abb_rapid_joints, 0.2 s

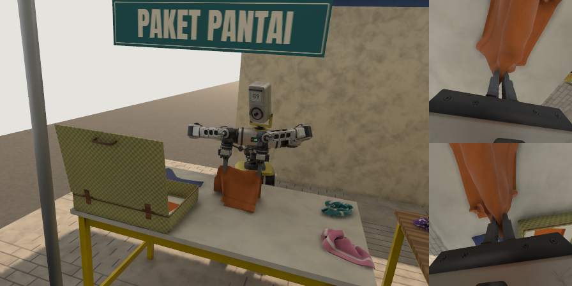R joints 106 45 -90 98 99 -98 -29, 465 -205 187, 9 -1 -100, 99 -13 9, 10. L joints 115 6 -105 73 113 -84 -35, 491 -12 187, 9 -1 -100, -99 13 -9, 8. Torso joints 324. Base. Camera 2071 -151 808, -96 -7 -28, -9 99 6
T_ROB_R: MoveAbsJ [106.3,45.2,-89.8,98.0,98.6,-97.7,-29.1], vmax, fine, tool0;
T_ROB_R: g_MoveTo 9.6;
T_ROB_L: MoveAbsJ [115.4,6.5,-105.1,72.6,113.3,-84.0,-35.3], vmax, fine, tool0;
T_ROB_L: g_MoveTo 7.6;
Set_torso [324.2];
Set_base [0.0,0.0,0.0];

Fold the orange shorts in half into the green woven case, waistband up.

T_ROB_R: MoveAbsJ [109.1,45.1,-87.9,98.7,98.4,-99.6,-28.2], vmax, fine, tool0;
T_ROB_R: g_MoveTo 5.1;
T_ROB_L: MoveAbsJ [118.3,7.7,-103.3,74.2,112.5,-84.8,-34.2], vmax, fine, tool0;
T_ROB_L: g_MoveTo 6.1;
